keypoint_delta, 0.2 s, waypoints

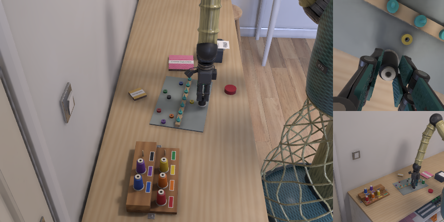R 160 1007 1237, 0 100 0, 6 0 100, 26. Base. Camera 1080, 0 67 75, 100 0 0

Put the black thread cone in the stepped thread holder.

R486474481500501504500501495 B500500500
